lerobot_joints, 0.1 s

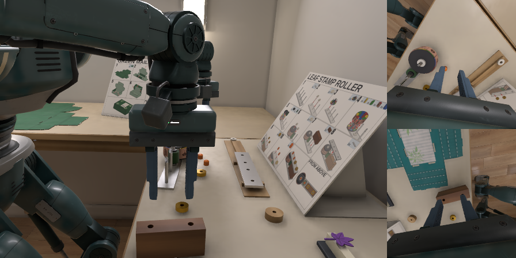R joints 112 68 -115 115 -84 82 -48, 400 -311 130, 0 0 -100, -100 -6 0, 40. L joints 109 37 -118 100 -78 71 -6, 468 167 110, 1 -1 -100, 90 44 1, 30. Torso joints 338. Base. Camera 410 -676 328, 5 96 -28, 100 -4 3
{"right_j1.pos": 112.3, "right_j2.pos": 67.8, "right_j3.pos": -115.4, "right_j4.pos": 115.4, "right_j5.pos": -84.4, "right_j6.pos": 82.4, "right_j7.pos": -48.1, "right_grip.pos": 37, "left_j1.pos": 109.1, "left_j2.pos": 36.6, "left_j3.pos": -118.3, "left_j4.pos": 100.5, "left_j5.pos": -77.6, "left_j6.pos": 70.8, "left_j7.pos": -5.6, "left_grip.pos": 27, "t1.pos": 338.2, "forward.pos": 0.0, "left.pos": 0.0, "turn_left.pos": 0.0}

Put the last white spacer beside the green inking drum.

{"right_j1.pos": 112.2, "right_j2.pos": 67.8, "right_j3.pos": -115.4, "right_j4.pos": 115.4, "right_j5.pos": -84.3, "right_j6.pos": 82.4, "right_j7.pos": -48.1, "right_grip.pos": 37, "left_j1.pos": 106.1, "left_j2.pos": 36.7, "left_j3.pos": -116.8, "left_j4.pos": 88.6, "left_j5.pos": -76.2, "left_j6.pos": 73.2, "left_j7.pos": -24.8, "left_grip.pos": 27, "t1.pos": 338.3, "forward.pos": -0.2, "left.pos": -0.1, "turn_left.pos": 0.0}
